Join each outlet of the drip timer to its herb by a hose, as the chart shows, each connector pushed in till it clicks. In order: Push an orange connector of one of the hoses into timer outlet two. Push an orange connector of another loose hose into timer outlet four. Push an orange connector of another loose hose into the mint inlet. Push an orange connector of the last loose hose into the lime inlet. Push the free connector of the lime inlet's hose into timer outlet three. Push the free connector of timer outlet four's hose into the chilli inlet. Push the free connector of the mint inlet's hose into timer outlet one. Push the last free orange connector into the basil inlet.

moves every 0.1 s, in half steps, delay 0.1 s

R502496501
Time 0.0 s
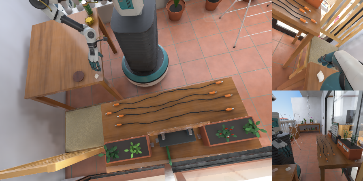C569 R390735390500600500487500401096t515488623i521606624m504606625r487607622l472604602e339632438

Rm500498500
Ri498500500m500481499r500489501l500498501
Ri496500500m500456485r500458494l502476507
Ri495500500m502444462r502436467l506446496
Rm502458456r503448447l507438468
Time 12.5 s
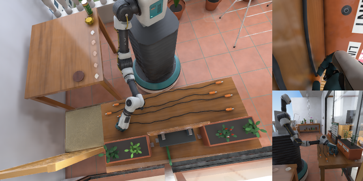C569 R422758277424564492511500401003t518533606i519558607m506543572r490540564l479539558e439729383

Rt503527481m500500497r500500497
Ri506474480m500500497r500500497l500500498
R500494503m500500497r500500497l500500498
R502472506500496500500
R505446506501492502500m500500497r500501498l500501498
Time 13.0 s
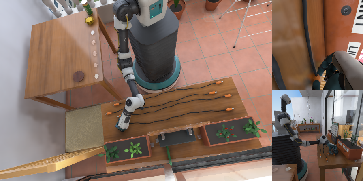C569 R422758277424564492511500401002t518534607i518559608m506543567r490540560l479540554e439729383

R511422507500486503500
R517412504501480502500
R522404505501474502500m500501498r500501498l500501498
R527400504501468502500
R532410507503466503500
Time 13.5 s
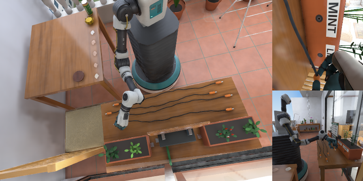C569 R426738278425564480526501404002t518534607i518559609m506544564r490541557l478541552e433728383

R540426511503464503500m500501500r499502499
R554454518503464503500
R565478521503464503500
R572498526503464503500
R577508530501462502500
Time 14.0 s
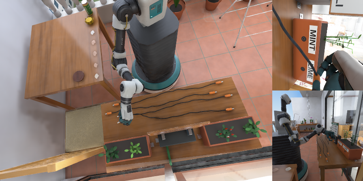C569 R438723280434562458556504417003t518534607i518559609m506545563r490543556l478542550e429727383

R581514531501460502500
R581514531503462503500
R581516531503462503500
R580516530501462502500
R578516531503460500500
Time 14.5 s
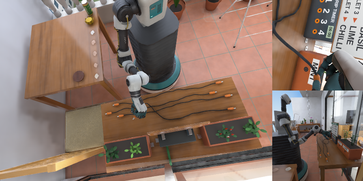C569 R460727287451561438581508442003t518534607i518559609m506545563r490543556l478542550e438733391

R579516533504460502500
R581516531503462503500
R581516528503462503500
R580518521503462503500
R580520514503464503500
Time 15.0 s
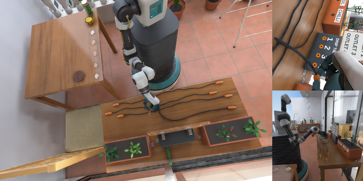C569 R483733294474562426596511475003t518534607i518559609m506545563r490543556l478542550e449737398

R580526499501468502500
R580530480503470500500
R577534464503474500500
R572534452501476502500
R564532446501480502500
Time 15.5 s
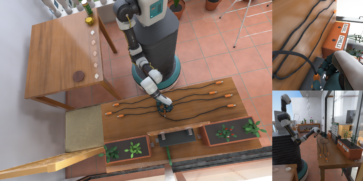C569 R504741291494563423599513504003t518534607i518559609m506545563r490543556l478542550e462735394

R553524445500486500500
R539516447500490500500
R524508451
R510500471
hold
